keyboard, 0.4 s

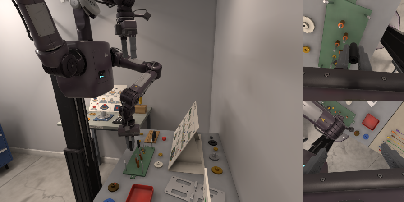R -92 16 694, 0 100 1, 40 1 -92, 110. L -139 496 782, 0 100 1, -100 0 0, 16. Base. Camera 622, -2 30 95, 100 5 0

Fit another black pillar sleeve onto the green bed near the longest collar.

R> s1 L> a23 f8 s54 q2 x16
